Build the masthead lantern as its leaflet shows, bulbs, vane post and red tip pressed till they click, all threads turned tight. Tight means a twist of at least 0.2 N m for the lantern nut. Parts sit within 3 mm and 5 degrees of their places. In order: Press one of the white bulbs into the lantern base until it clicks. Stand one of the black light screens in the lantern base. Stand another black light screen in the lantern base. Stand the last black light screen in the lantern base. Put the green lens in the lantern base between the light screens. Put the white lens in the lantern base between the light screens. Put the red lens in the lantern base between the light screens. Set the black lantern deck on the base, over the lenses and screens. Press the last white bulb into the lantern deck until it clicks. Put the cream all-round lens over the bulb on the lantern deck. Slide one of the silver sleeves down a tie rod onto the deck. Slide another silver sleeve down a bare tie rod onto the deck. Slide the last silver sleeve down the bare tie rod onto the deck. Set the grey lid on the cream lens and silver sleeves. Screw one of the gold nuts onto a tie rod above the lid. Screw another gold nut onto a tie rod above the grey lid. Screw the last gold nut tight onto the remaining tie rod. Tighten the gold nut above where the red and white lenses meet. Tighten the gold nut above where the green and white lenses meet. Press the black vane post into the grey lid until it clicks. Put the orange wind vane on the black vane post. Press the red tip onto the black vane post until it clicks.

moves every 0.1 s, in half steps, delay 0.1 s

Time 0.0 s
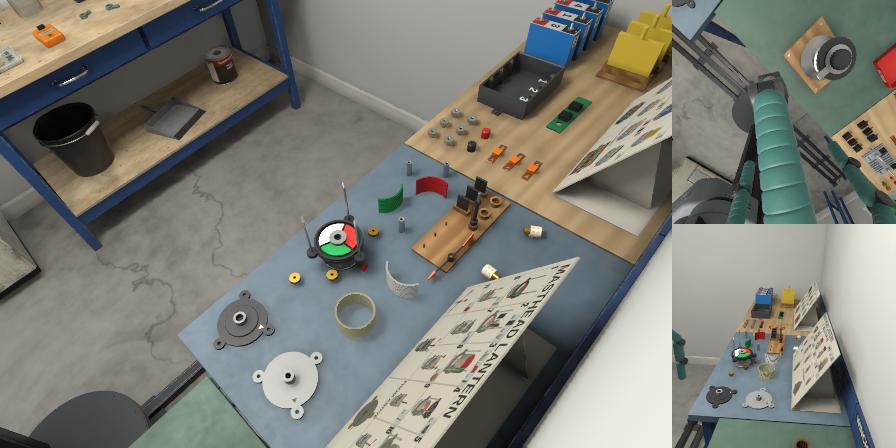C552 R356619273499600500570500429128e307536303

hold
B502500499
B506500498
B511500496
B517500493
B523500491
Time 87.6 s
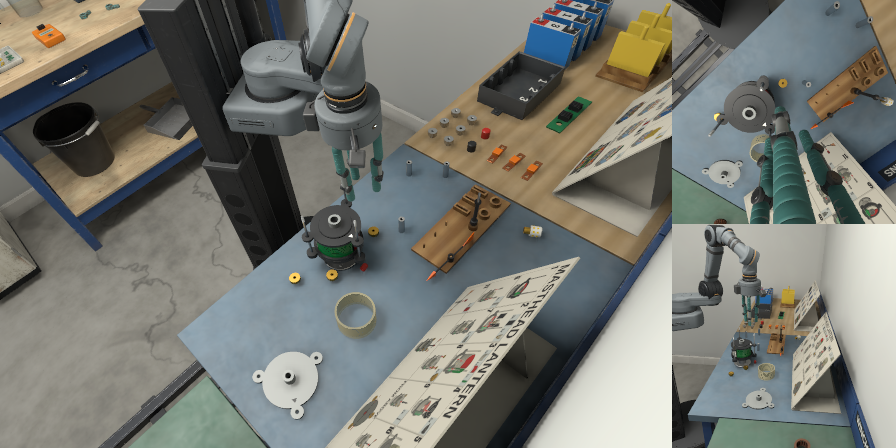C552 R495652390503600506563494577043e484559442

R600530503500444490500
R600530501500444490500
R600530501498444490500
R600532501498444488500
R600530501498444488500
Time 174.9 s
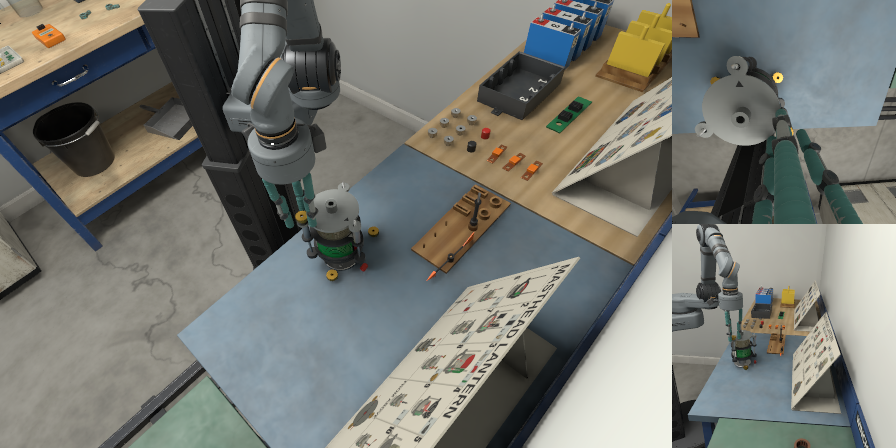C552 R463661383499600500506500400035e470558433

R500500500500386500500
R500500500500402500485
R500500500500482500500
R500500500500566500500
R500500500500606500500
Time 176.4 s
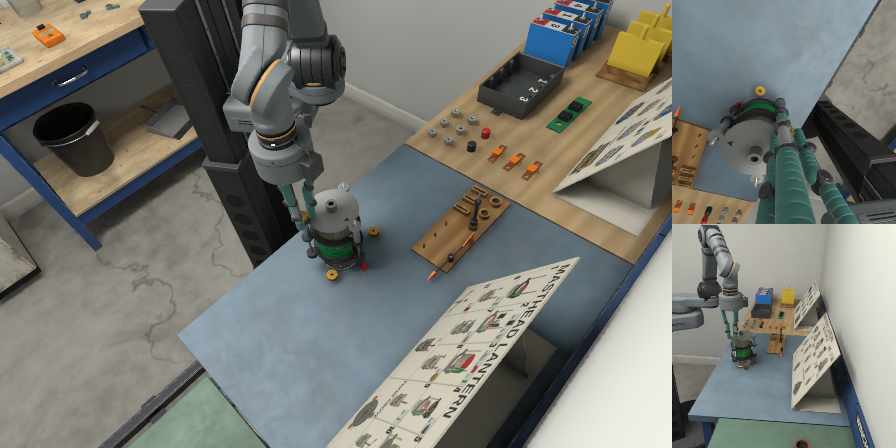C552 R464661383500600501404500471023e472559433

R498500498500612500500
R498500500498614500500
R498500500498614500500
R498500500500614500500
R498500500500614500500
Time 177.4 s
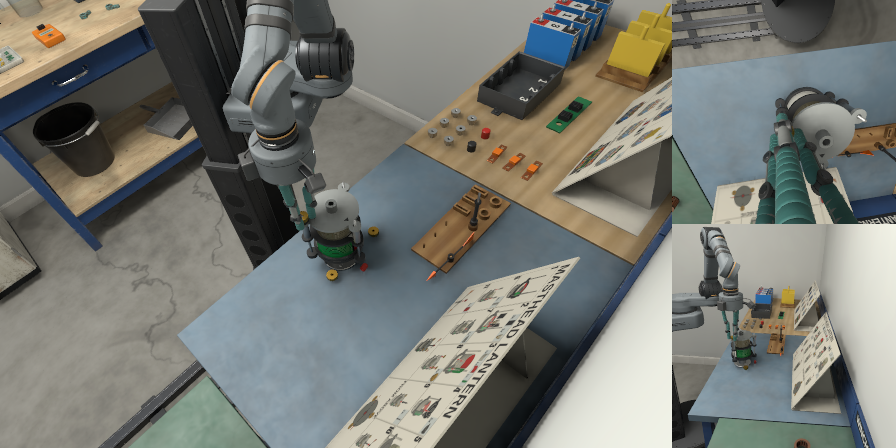C552 R464661383499600501527499596023e474562434

R498498500500614502500
R498498500500614502500
R498498500500614500500
R498498500500614500500
R498498500500606502500
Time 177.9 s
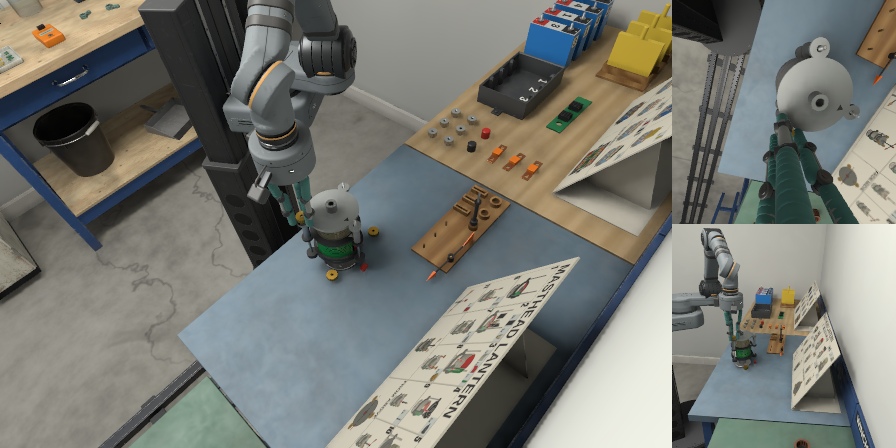C552 R464661383500600501597500522023e475563434

R498498500500566502500
R498498500500524500500
hold
hold
R498498500500498500512
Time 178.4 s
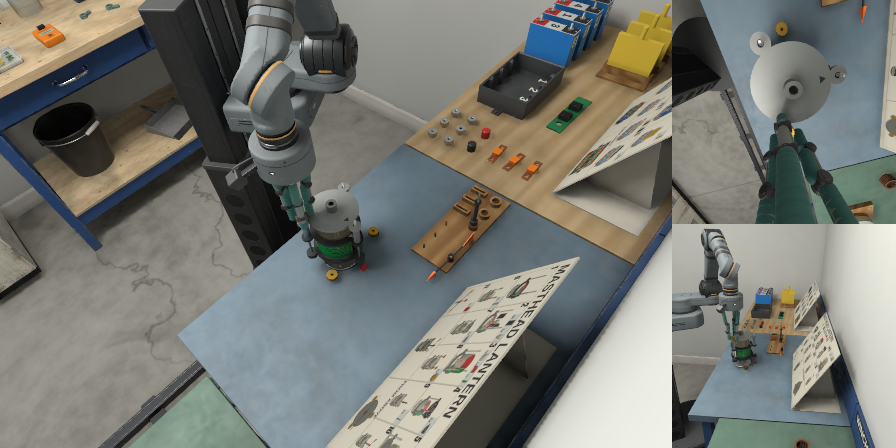C552 R464661383500600501596501471023e475563434

hold
hold
R500500500500500500500
R502502500
hold
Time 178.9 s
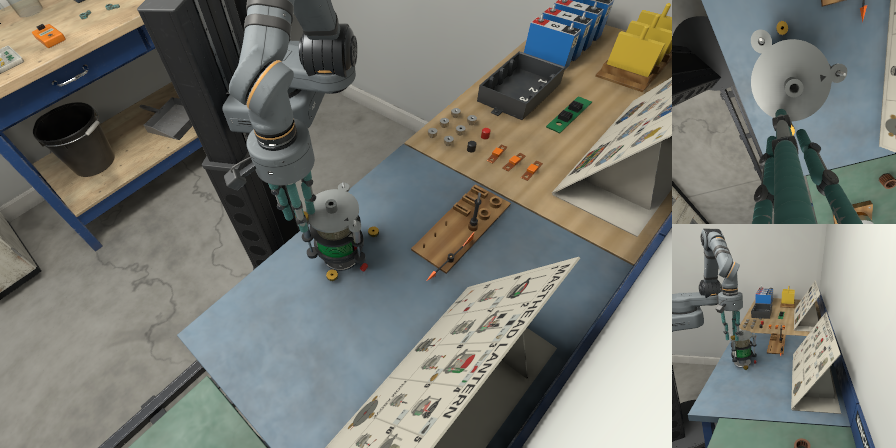C552 R463661383500600501596501471035e475563434

R500492500500498500500
R500474500500496500500
R502462502500480500500
R508462504500450502500
R516464508500428502500
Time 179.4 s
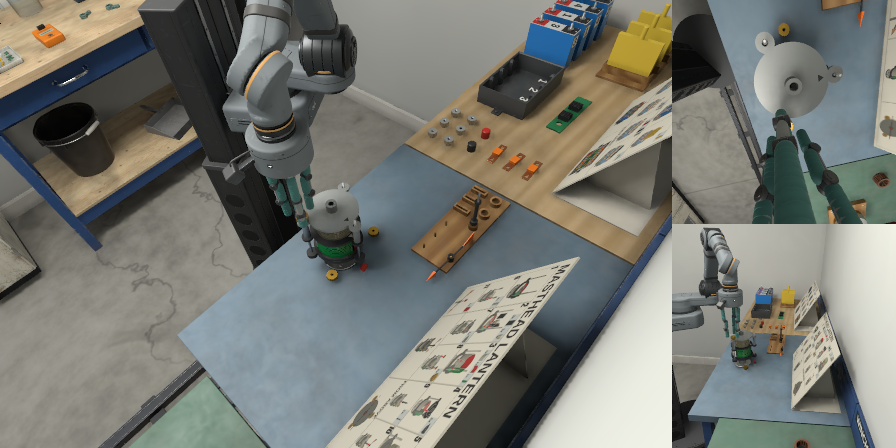C552 R463657383499600501598501478035e475562436

R524470513500418502500
R532476517500414502500
R537484521502412504500
R539490523502412504500
R541494523502414502500
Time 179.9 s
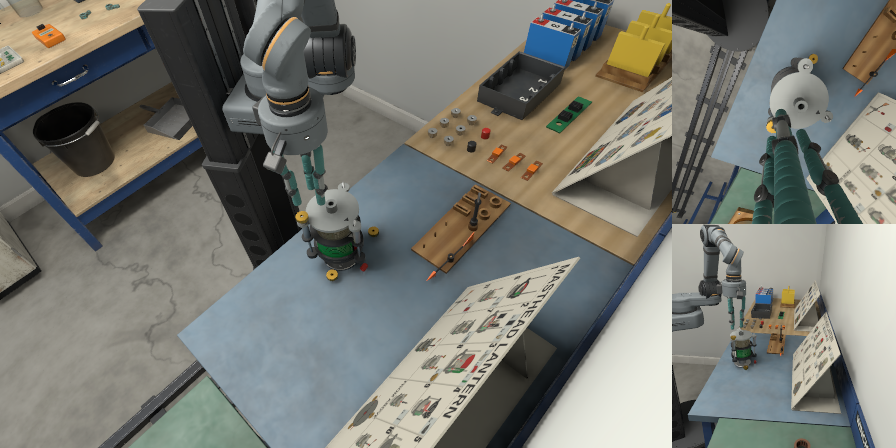C552 R470649386497600500586503551035e479559443

R539494523502414502500
R539496523504414504500
R539496523504414504500
R539498523504414504500
R539500521504414502500
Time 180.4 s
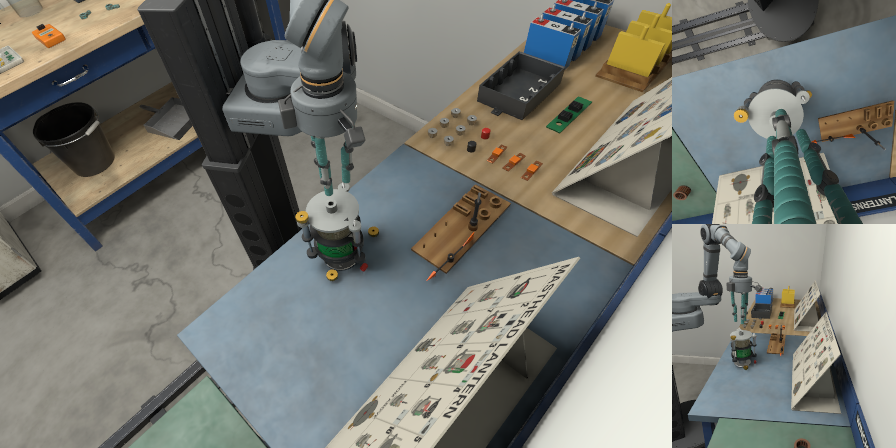C552 R481648393494600499521503598035e483558450

R539506523504416502500
R539512521504414504500
R537518521506414504500
R531526519506414504500
R528532515506414504500
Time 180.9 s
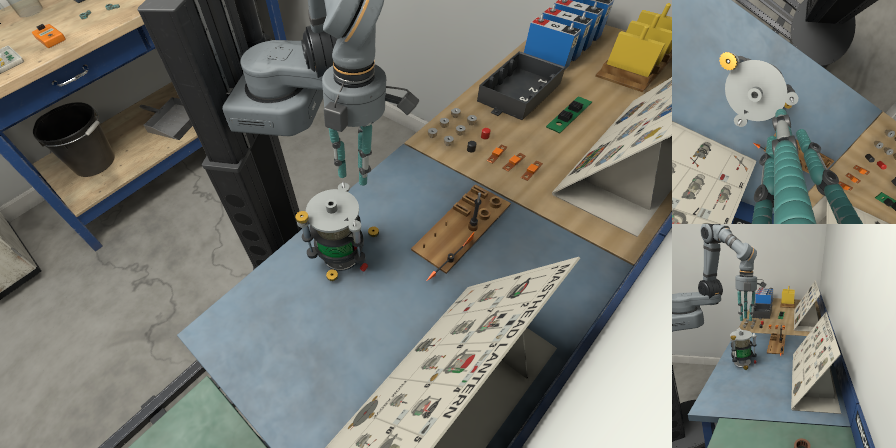C552 R492650398492600497443498582035e485557454

R522536513506414504500
R518540511506416504500
R512544506508416504500
R508544504508414506500e514508484
R504546502506416504500e514508484
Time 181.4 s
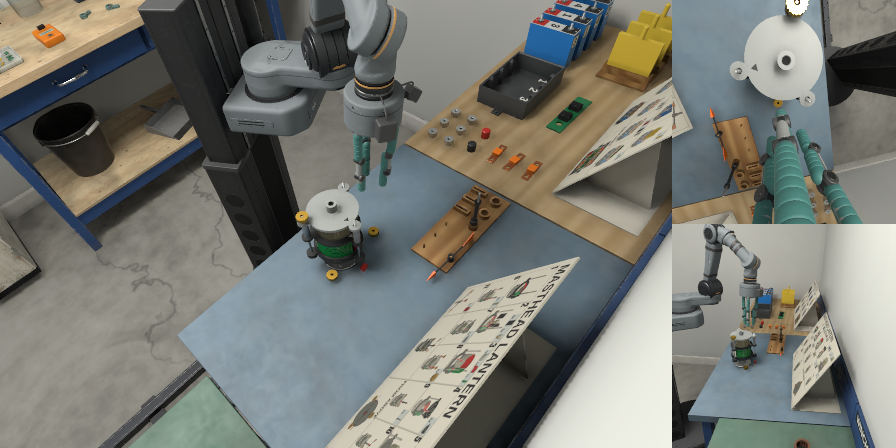C552 R497660401490599497402491515035e488558452

R502548504506420504500
R500562502506440506500
R500584498502472506500
R500598498498494504500
R500596500496500504500
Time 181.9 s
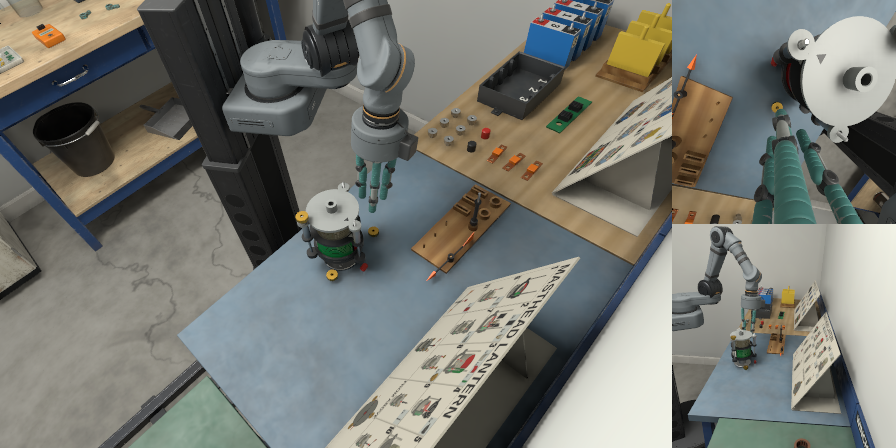C552 R498677402487599496411486457035e493562443

R498576502496502504500
R500550500
R500524498
hold
R500500500
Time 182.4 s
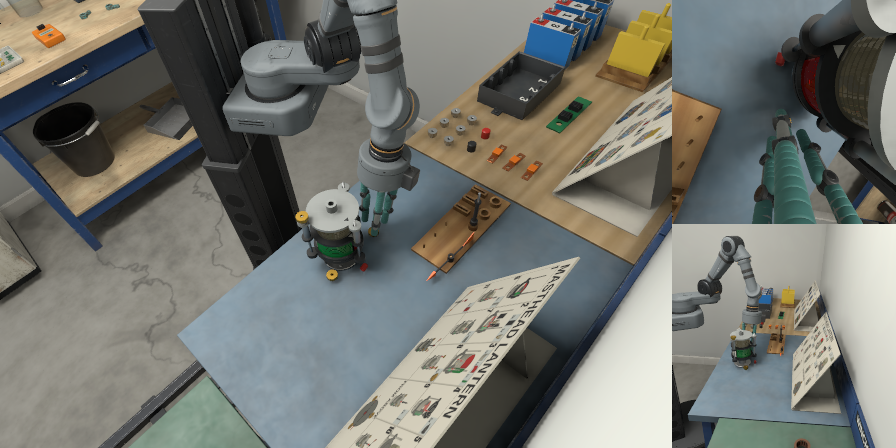C552 R498695402484599494411483457035e500570432

hold
hold
R498514498500500502500
R496526496
R496530496500500502500
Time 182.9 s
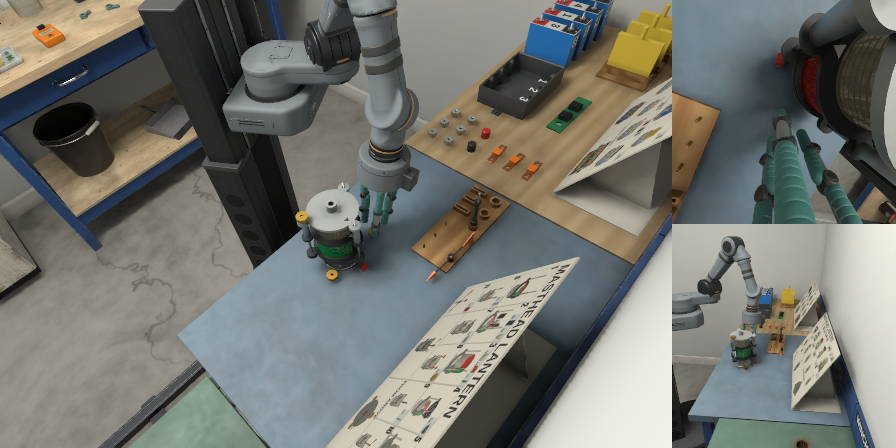C552 R498696402484599494411483457035e500571432

R496526498
R496514500
hold
hold
R500500500500500500483
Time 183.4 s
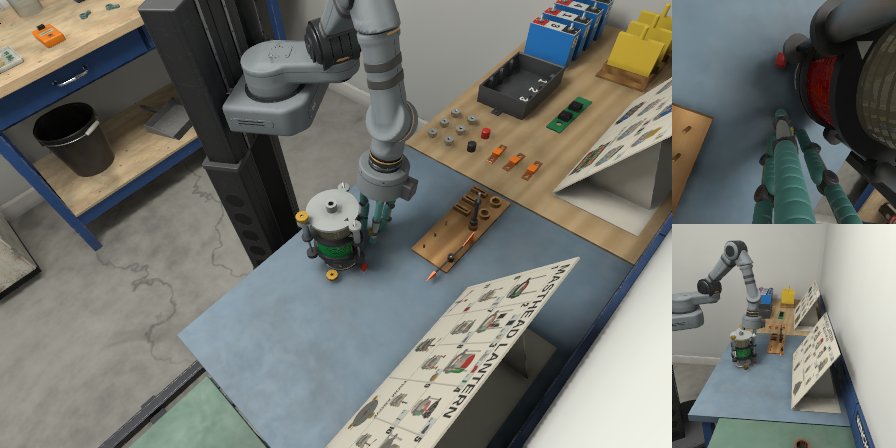C552 R497701401483598494411482457035e501575429

hold
hold
hold
hold
hold
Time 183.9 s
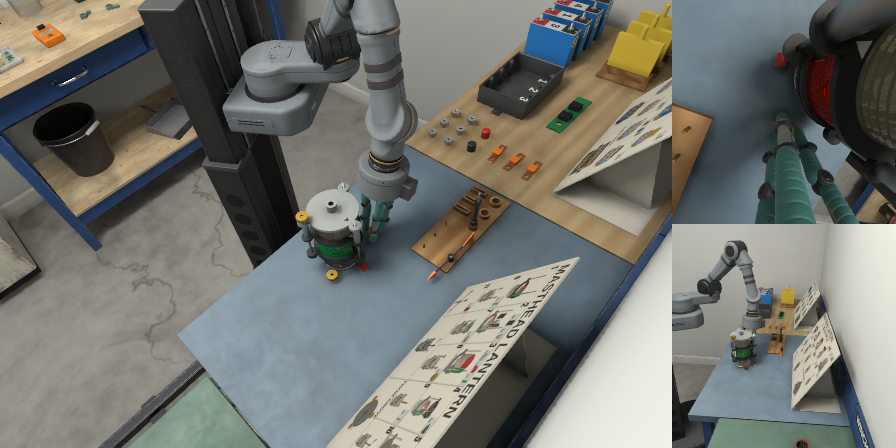C552 R497701401483598494411482457025e501575429

R500500498500500500493
hold
hold
hold
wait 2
R502492502
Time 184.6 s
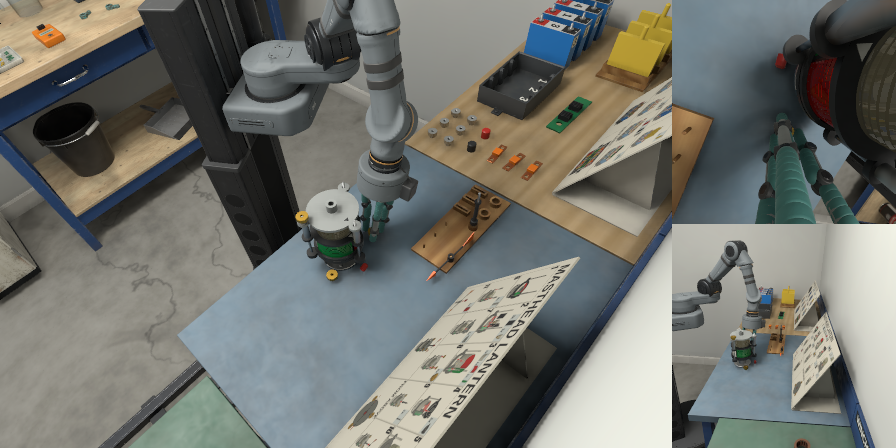C552 R497701401483598494411482457024e501575429

R502484502
R500482500
R498486500
R500492500
hold
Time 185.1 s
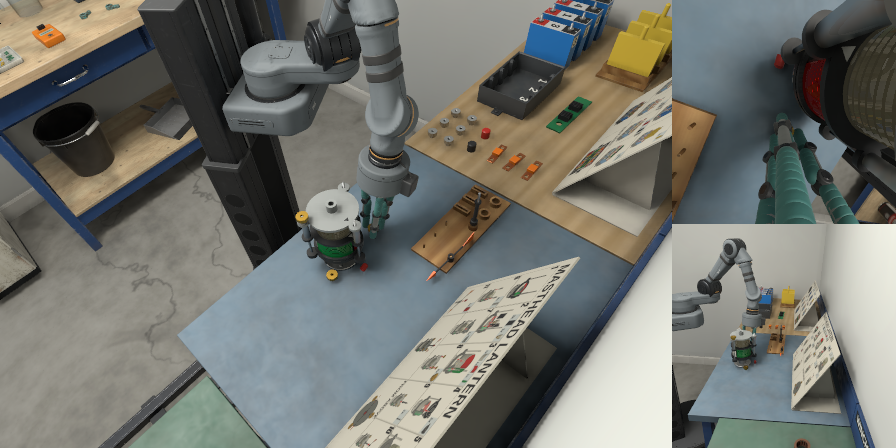C552 R497698401483598494411482457023e500573430

hold
hold
R500466498
R500432500
R500410502
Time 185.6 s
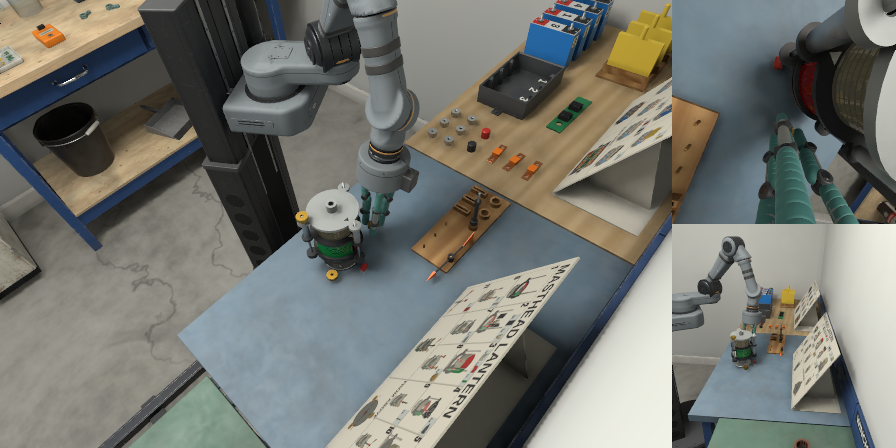C552 R497692401483598494411482457023e500571432

R500400502502496500500
R502400500504474498500
R502408500508450498500
R500416500510430498500
R502422498510416496500
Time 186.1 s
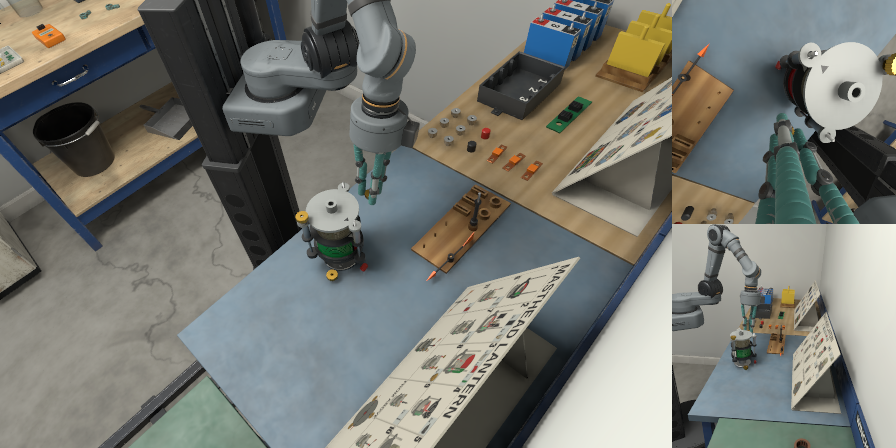C552 R497667401486599493425485436023e491559448

R500426500510412496500
R496426500508412496500
R492424500506412496500
R486428502504412496500
R468442503502412496500
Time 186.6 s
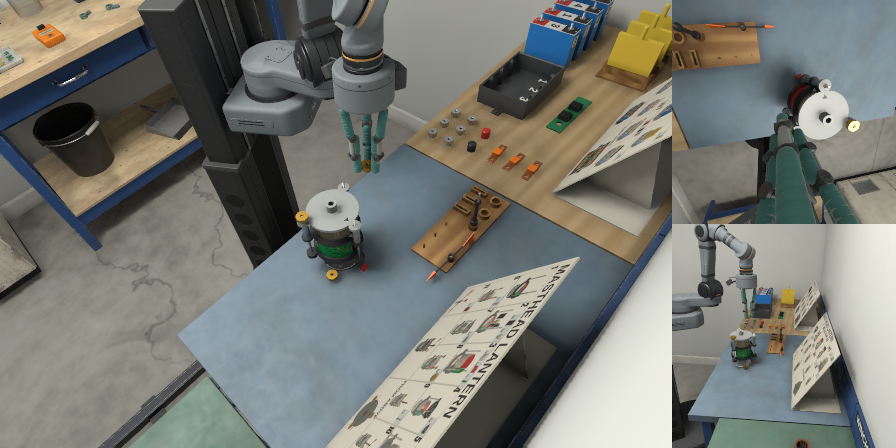C552 R496647401497600492495492400023e480556458

R454464505500412496500
R448502505498412498500
R454538505496412498500e470504505
R472558503496416498500e476502493
R486560502494426498500
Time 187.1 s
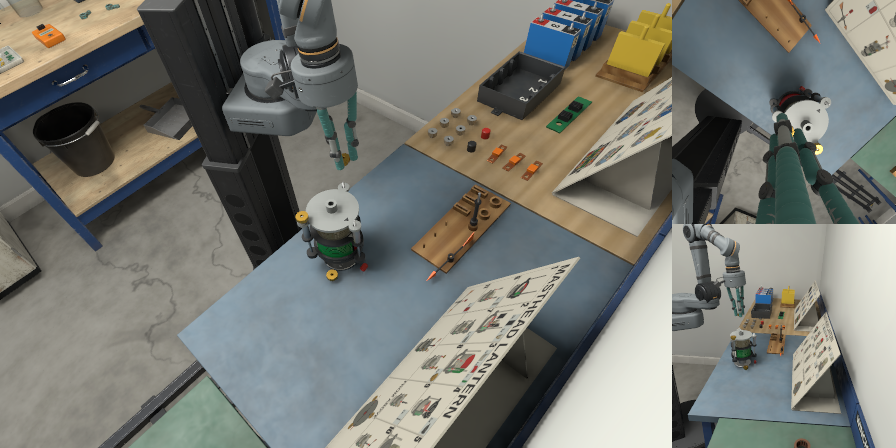C552 R485646403507599492570490429023e468556464

R494548500494448500500
R498530500496470500500
R500512500498486500500
R500504500
hold
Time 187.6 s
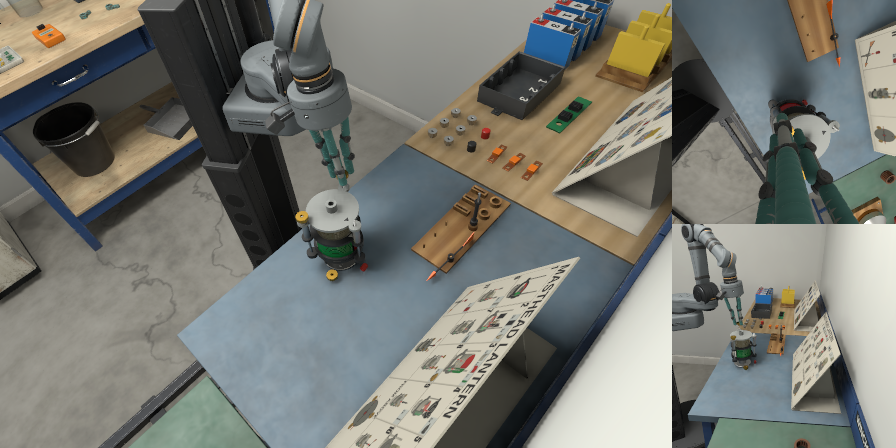C552 R484655403510599492590487458023e465556460

hold
R500506502498502500500
R500514502
R500516502
R500514500
hold
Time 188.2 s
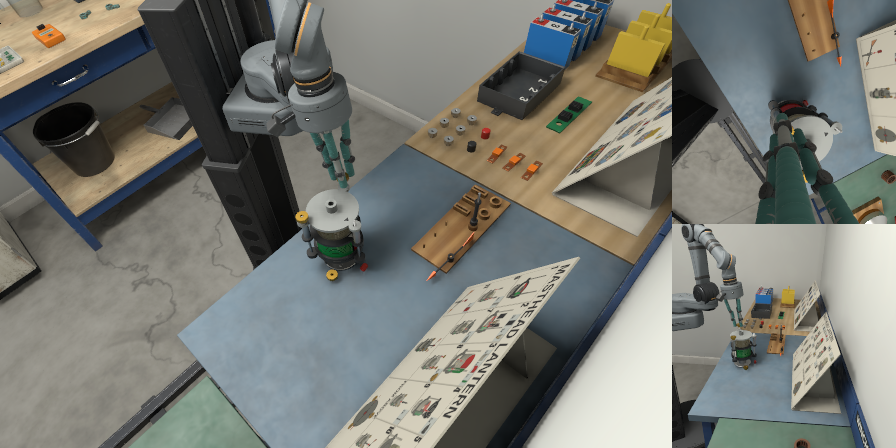C552 R484658403510599492589487457023e465556460

hold
hold
R500506500
R500512498500506500500
R500510498500534500500
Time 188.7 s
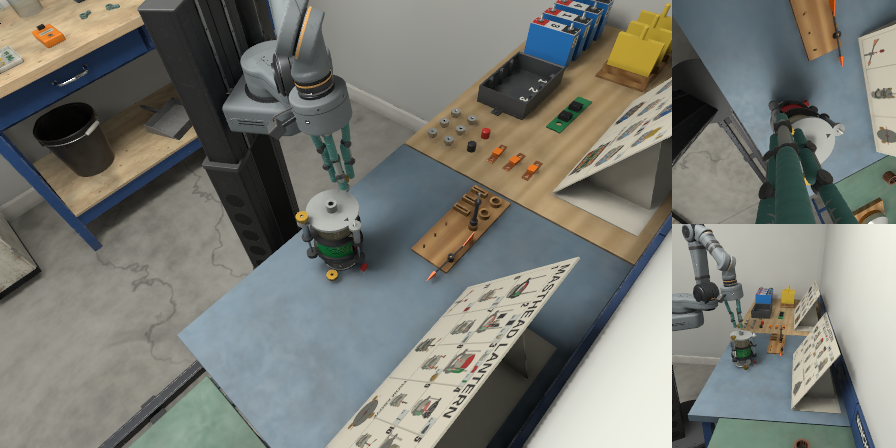C552 R483659403510599492589487457023e465556459

R502504500500566500500e536500517
R502502500498582500500e555498524
R502502500500586500500e562496518
R502502500500586500500e556498512
R500502500500586500500
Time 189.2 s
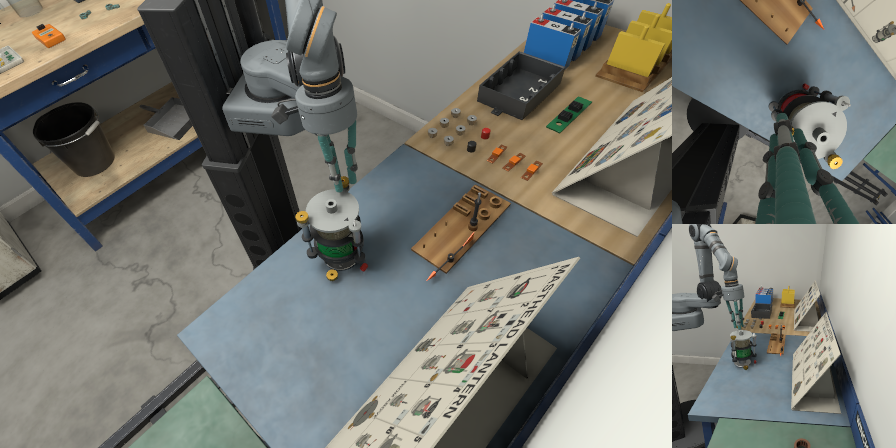C552 R484660403504599487552487415023e476556462

R500502500500584500500
R500502500500584498500
R500502500500586498500
R502502500500586500500
R502502500500584500500
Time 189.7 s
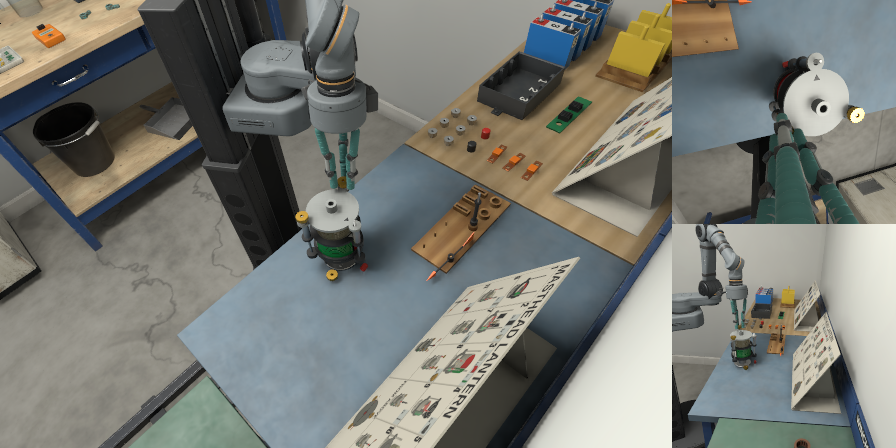C552 R484660403493599488475487404023e482556461

R500504500500586498500
R500504500500586498500
R500504500500584498500
R500504500500586500500
R500504500500586500500
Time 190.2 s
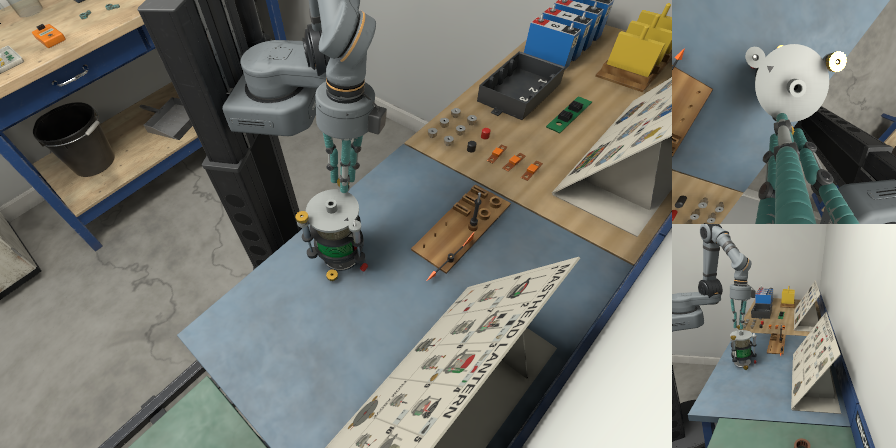C552 R484660403487599496414487451023e485557455

R500504500500584500500
R500504500500586500500
R500504500500586498500
R500504500500586498500
R500504500500586500500
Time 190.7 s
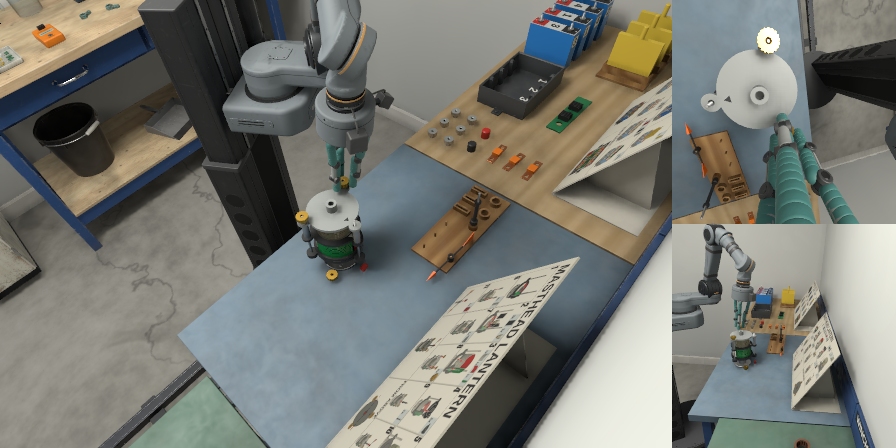C552 R484660403488599507405487528023e486559449

R500504500500584500500
R500504500500586500500
R500504500500586500500
R500504500500586500500
R500504500500586500500
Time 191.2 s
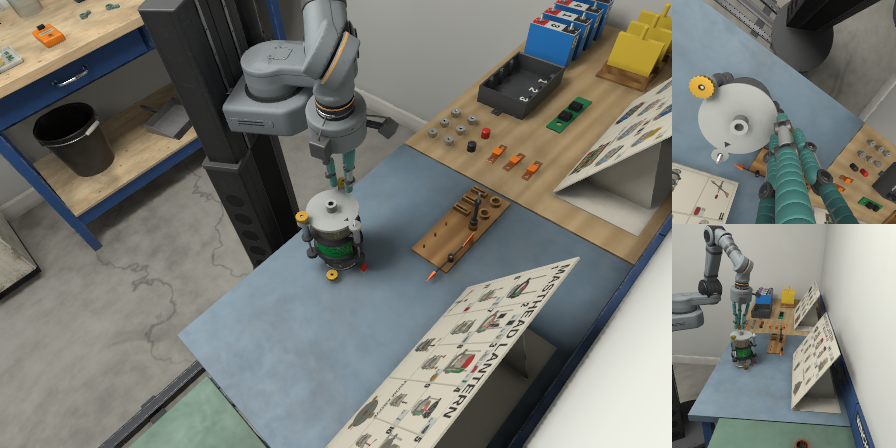C552 R484660403496599513454487588023e484560445

R500504500500586500500
R498504500500586498500
R498502500500584498500
R498502500500584500500
R498502500502586500500
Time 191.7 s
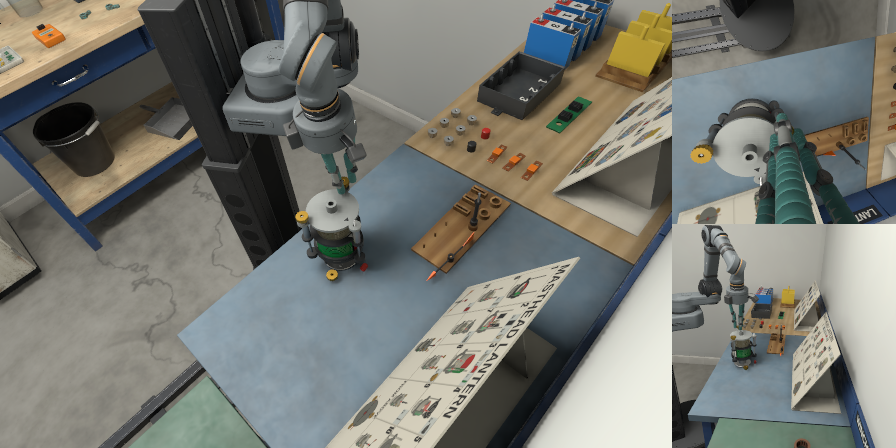C552 R484660403507599511531487594023e482560446

R498502500502586500500
R498502500500584500500
R498502500500584500500
R498502500502586500500
R498502500502584500500
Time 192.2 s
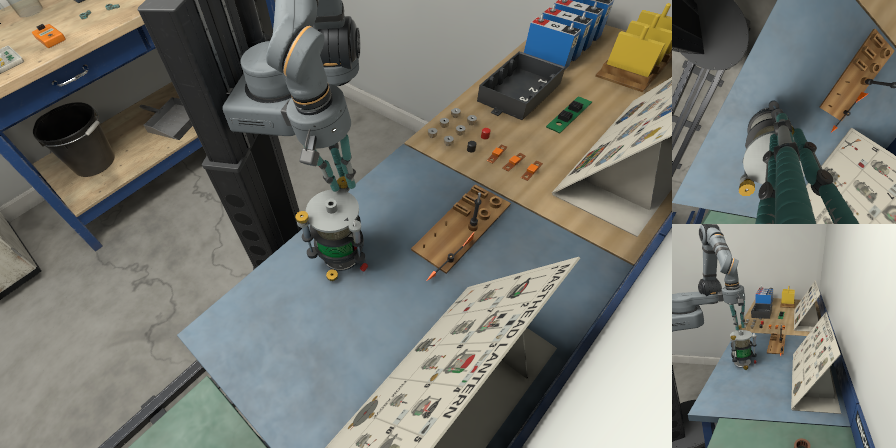C552 R484661403513599502589487543023e481559452

R498502500500584498500
R498502500500580498500
R498502500502550500500
R498500500502518500500
hold
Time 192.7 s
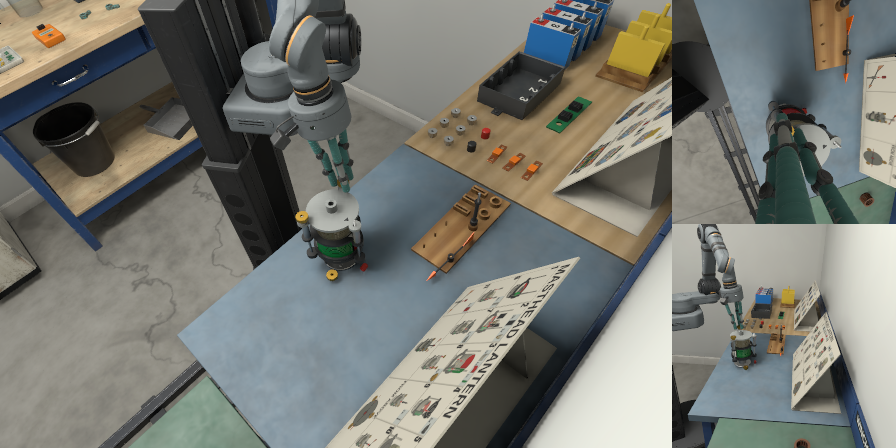C552 R484661403512599493596487476023e482558458

hold
R498502500500456502512
R498502498500412504500
R500502498500396504500
R502500500500396504500
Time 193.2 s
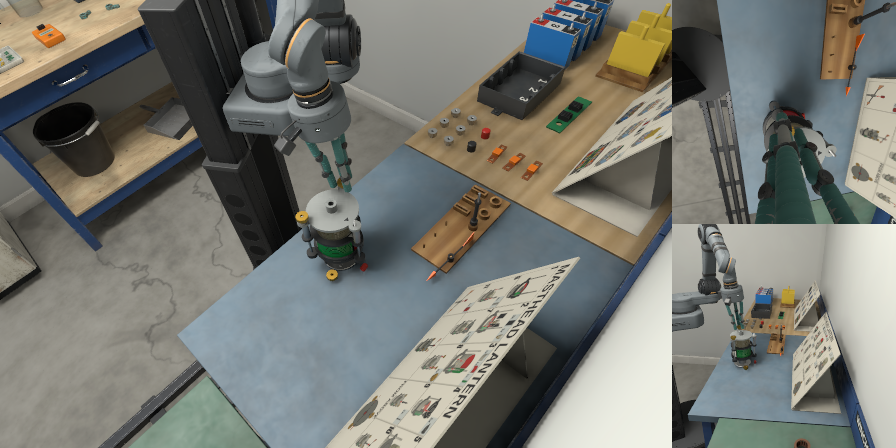C552 R483661403512599497599488505028e481558455

R502500500500396504500
R502502500498396504500
R502502500498398504500
R500500500496398502500
R500500500496398502500
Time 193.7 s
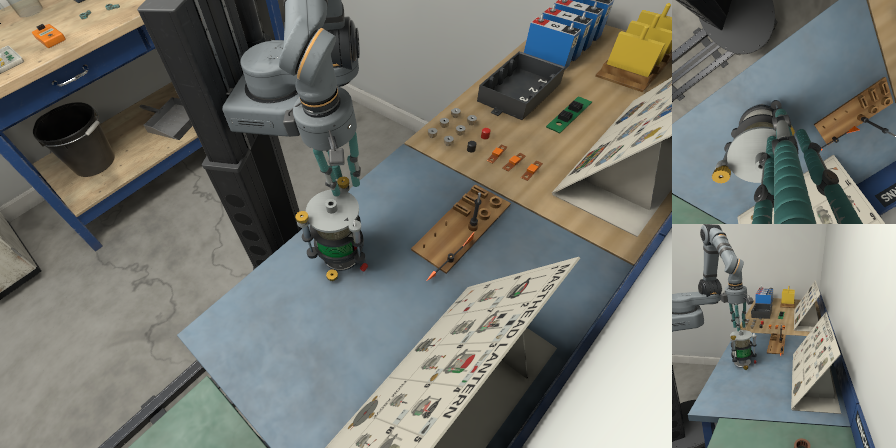C552 R484661403506600507551491585035e482559449

R500500500498400502500
R502500500498398502500
R500502500496398500500e508502512
R500502502496398498500
R500500502496398498500
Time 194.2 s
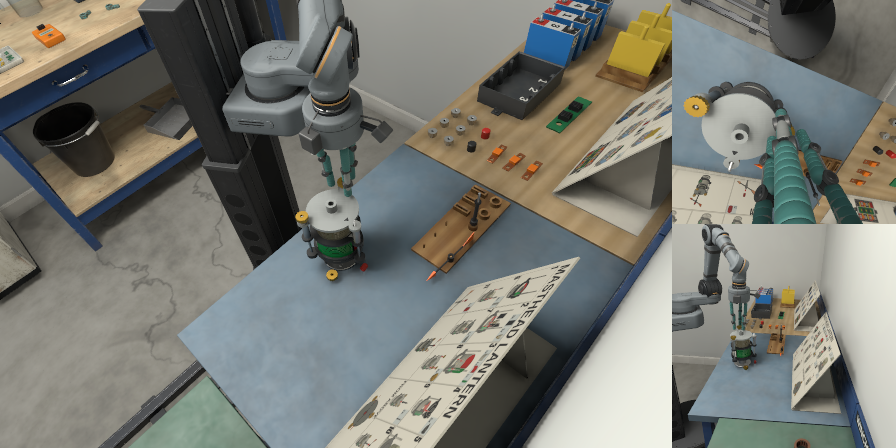C552 R484661403498600506459494591035e484559450

R500500500498398500500
R500500498498396500500
R500500500498396498500
R500500502498398496500
R498500500500398496500
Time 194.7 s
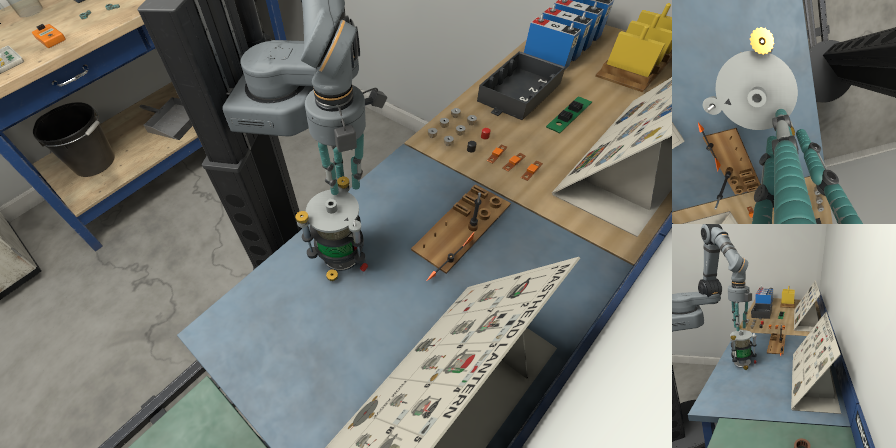C552 R484661403497600501402497517035e484558453

R500500498500398498500
R500500500500398498500
R500500502502396500500
R500500500502398500500
R500502498500398500500
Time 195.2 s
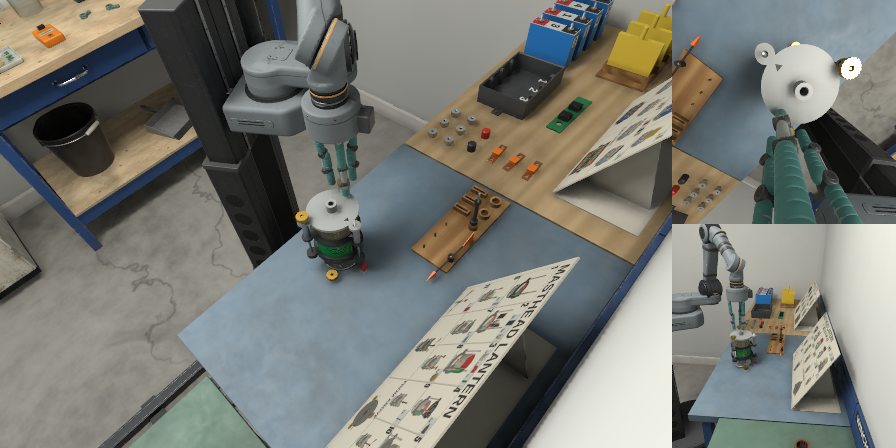C552 R484661403500600499430499429035e483557454

R500500500500398500500
R500500500500398502500
R500500500500396502500
R500500500500396500500
R500500500500398500500
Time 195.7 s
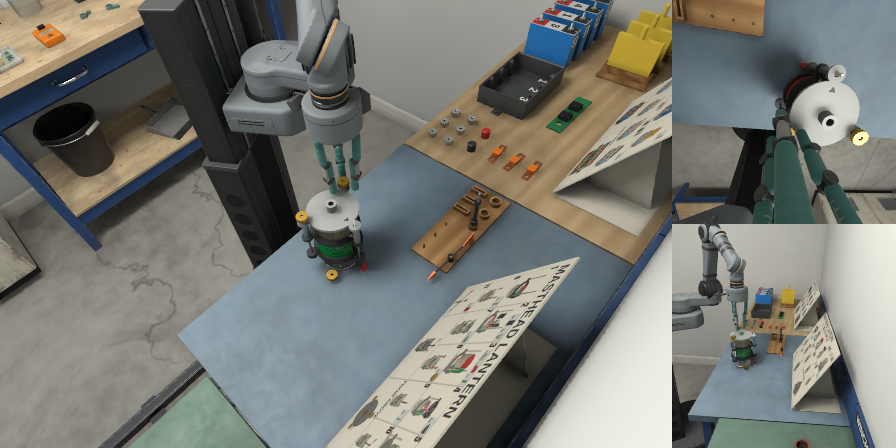C552 R484661403499600500519500402035e481556453

R500500500500398500500
R500500500500398500500e500500498
R500500500500412500485
R500500502500488500500
R500500500500568500500
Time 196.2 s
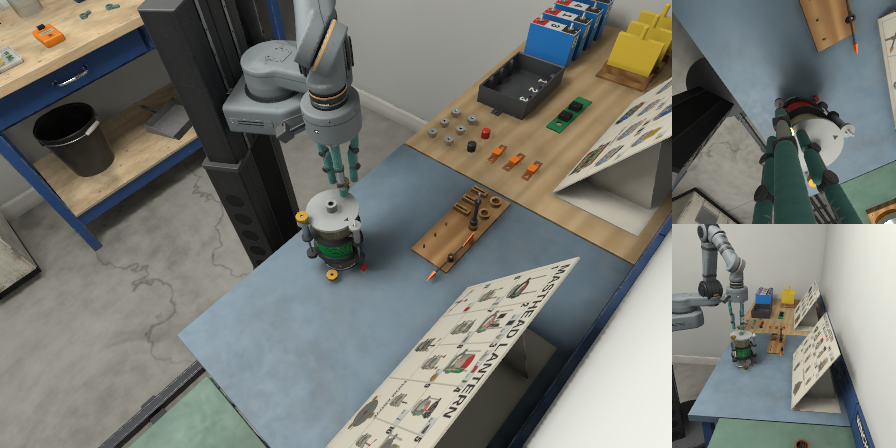C552 R484661403500600500590500456035e480556452

R500500500500606500500
R500500500500614500500
R500500500500614500500
R500500500500614498497
R500500500500614498500
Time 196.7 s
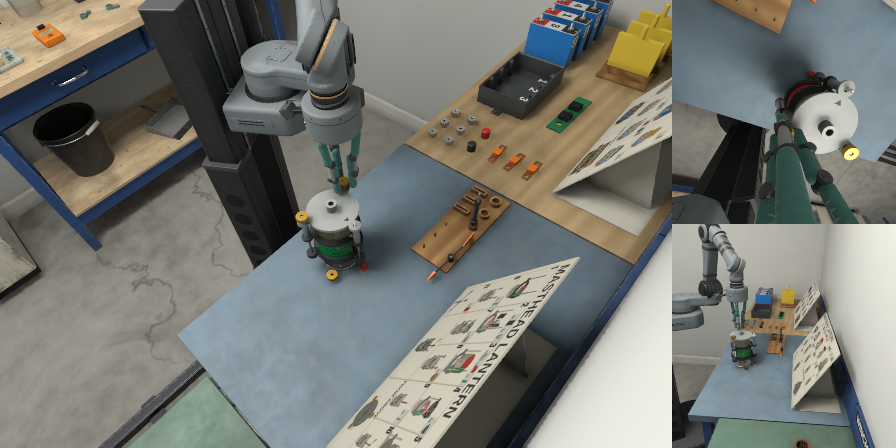C552 R484661403500600500524500403023e482557453

R500500500500614498500
R500500500500614498500
R500500500502614498500
R500500500502612498500
R500500500500614500500
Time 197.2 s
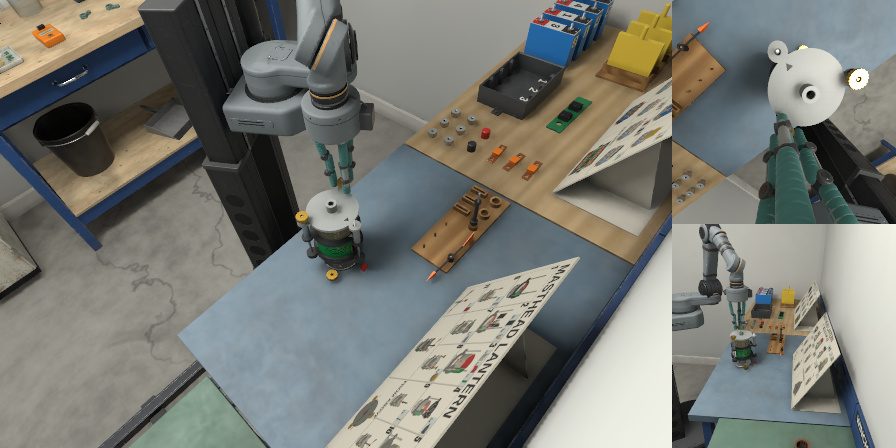C552 R484661403500600500426500433023e483557453

R500500500500614500500
R500500500500612498500
R500500500500614498500
R500500500500614498500
R500500500500614500500
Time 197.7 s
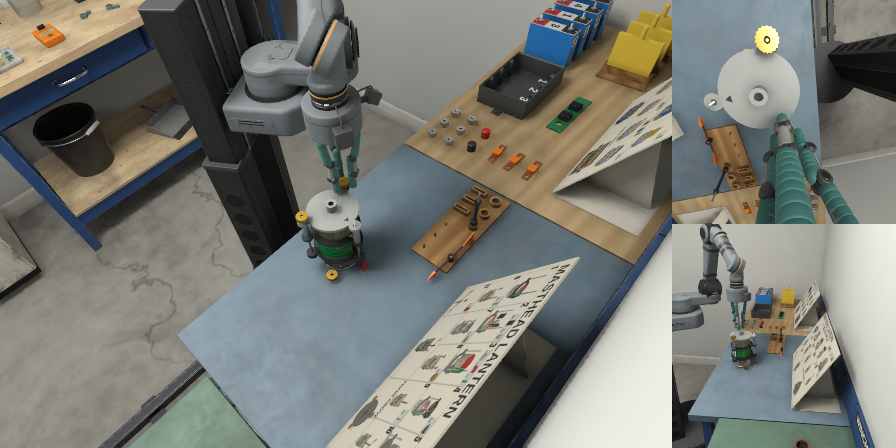C552 R484661403500600500405500533023e483558454

R500500500500614500500
R500500500500614500500
R500500500500614498500
R500500500500614498500
R500500500500612500500
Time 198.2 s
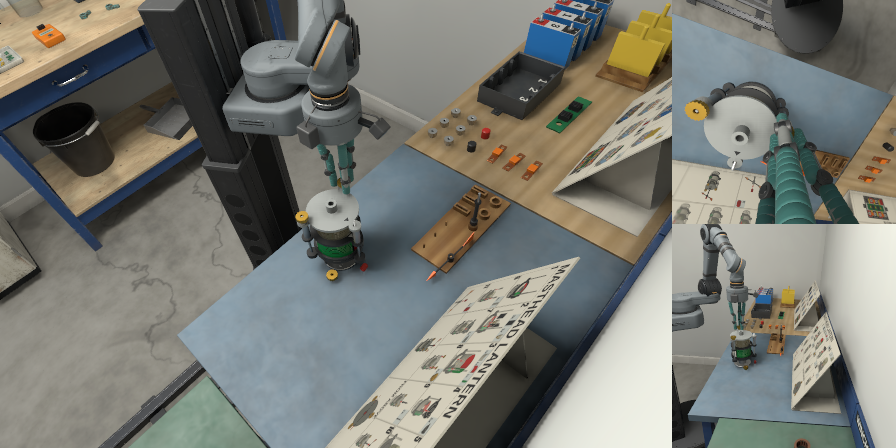C552 R484661403500600500483500599023e484558454

R500500500500614500500
R500500500500614500500
R500500500500614500500
R500500500500614498500
R500500500500614498500
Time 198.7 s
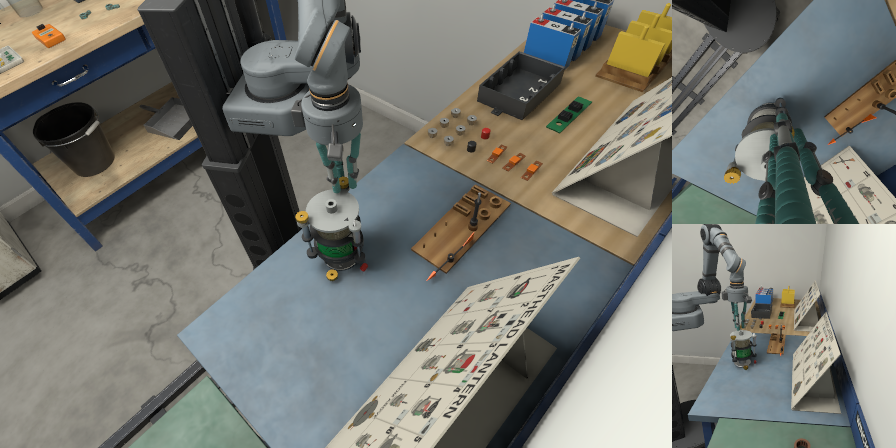C552 R484661403499600500578500562023e484559454

R500500500500606500500
R500500500500566500500
R500500500500524500500
hold
hold
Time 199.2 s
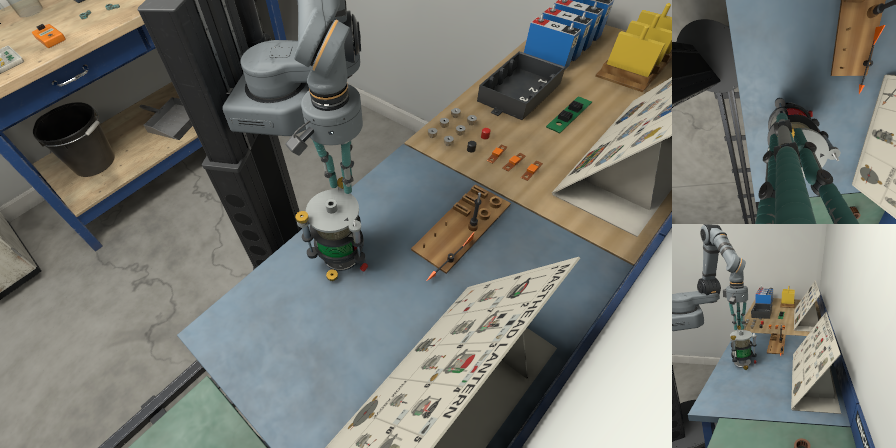C552 R484661403500600500600500494023e484559454

R500498500500452500512
R500498500500404500500
R500500500500388500500
R500500500500388502500
R500500500500386502500
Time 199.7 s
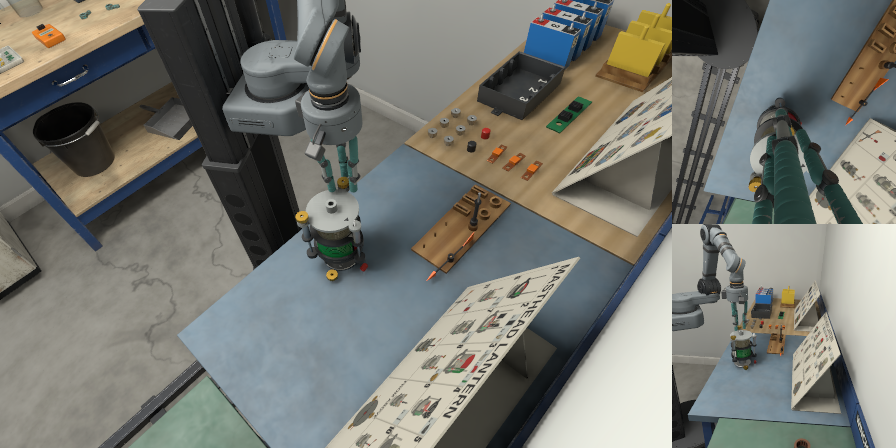C552 R484661403500600500588500548035e484559454

R500500500500388500500
R500500500500388500500
R500500500500388500500
R500500500500388500500
R500500500500386500500
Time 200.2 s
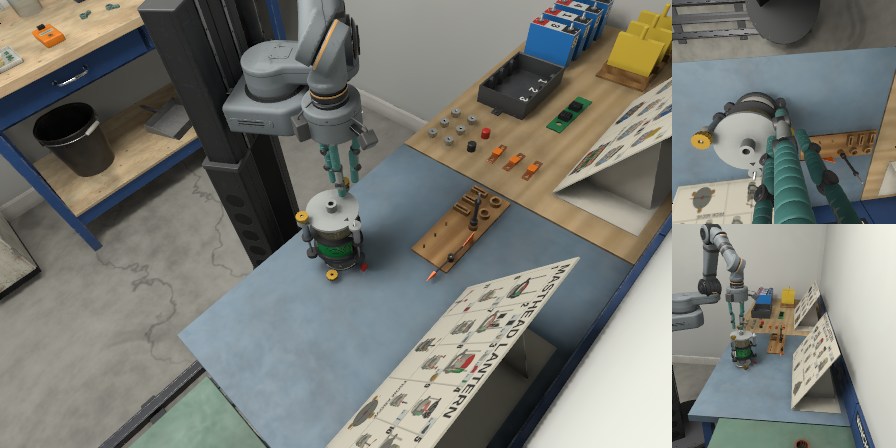C552 R484661403500600500501500600035e484558454

R498500500500386502500
R500500500500388502500
R500500500500388500500
R500500500500388500500
R500500500500388500500e502502500
